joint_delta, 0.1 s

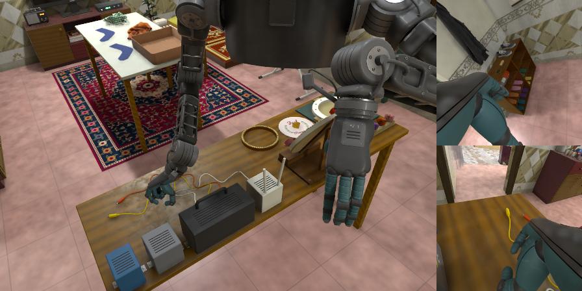R joints -29 18 -9 111 -23 -76 121, 311 -342 60, 29 12 -95, -4 -99 -14, 15, tips 18 26 106, 17 68 108, 7 44 74, -10 40 66. L joints 58 43 -52 124 43 -98 60, 507 144 464, 0 0 -100, -100 0 0, 96, tips 15 12 123, 21 -106 124, 4 -106 125, -13 -107 122. Torso joints 508. Base. Camera 917 71 891, -73 -24 -64, -26 96 -6

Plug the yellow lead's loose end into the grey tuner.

R534476525468485451544501t500500500i500501500m500500499r500500500 B500500500
